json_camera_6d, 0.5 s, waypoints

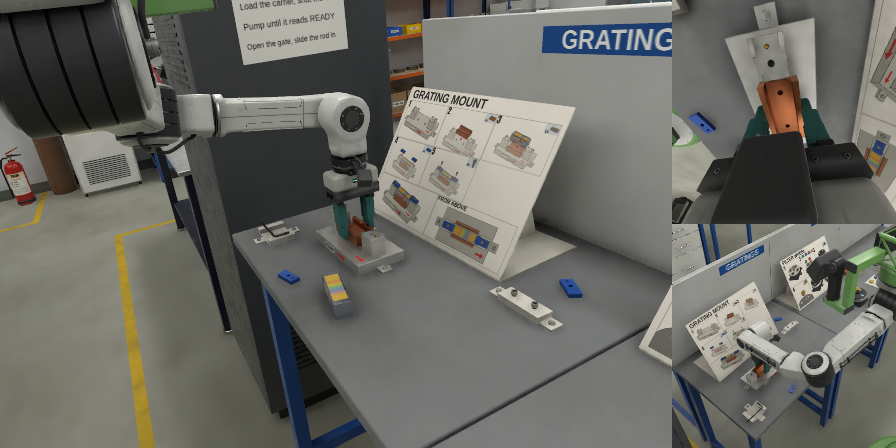R 40 7 929, 11 90 42, 89 -28 36, 47. Base. Camera 447, -11 -90 -42
{"arm": {"position": [0.040, 0.007, 0.929], "rotation": [-0.443, -0.335, 0.832, 0.890, -0.279, 0.361], "gripper": 0.047}, "base": [0.000, 0.000, 0.000]}

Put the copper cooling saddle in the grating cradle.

{"arm": {"position": [0.040, 0.015, 0.933], "rotation": [-0.443, -0.336, 0.831, 0.890, -0.279, 0.361], "gripper": 0.037}, "base": [0.000, 0.000, 0.000]}
